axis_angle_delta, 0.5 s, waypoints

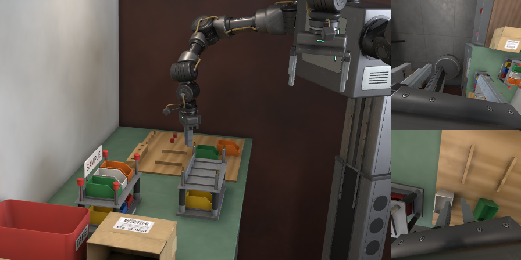R 424 -394 118, -5 1 -100, -7 -100 -1, 24. L 400 369 546, 0 0 -100, 76 -65 0, 110. Base. Camera 1140 1410 840, -36 -87 -33, -93 37 4

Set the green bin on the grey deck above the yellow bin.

right position: -9.9 -5.9 -3.7; rotation: 0.00 0.05 -1.00 26.2
left position: 0.0 0.0 0.0
base: 0.0 0.0 0.0
